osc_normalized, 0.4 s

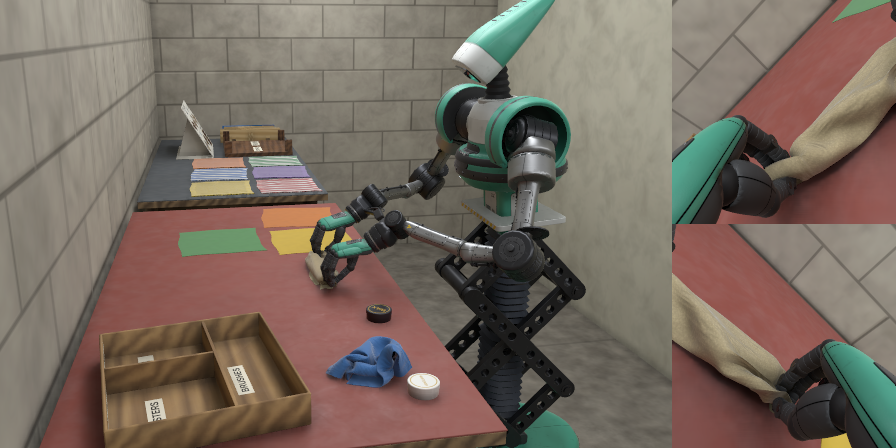R 483 -119 23, 32 0 -95, 94 17 31, 0, tips 16 46 122, 21 60 126, 3 56 125, -13 51 122, -27 53 109. L 484 91 21, 32 1 -95, -93 17 -32, 0, tips 16 -45 122, 20 -59 126, 4 -56 124, -13 -52 122, -27 -54 110. Base. Camera 742 1686 641, -16 -95 -28, -99 16 0

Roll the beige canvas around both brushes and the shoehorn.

[-0.002, 0.001, 0.002, 0.001, 0.012, 0.000, 1.00, -0.008, -0.083, 0.037, 0.005, 0.056, 0.019, 0.001, 0.042, 0.008, 0.000, 0.038, 0.000, -0.010, 0.038, 0.003, -0.006, 0.001, 0.000, -0.002, 0.011, 0.001, 1.00, -0.008, 0.078, 0.035, 0.003, -0.053, 0.014, -0.003, -0.035, 0.009, 0.000, -0.035, 0.000, -0.004, -0.025, 0.000, 0.000, 0.000, 0.000]
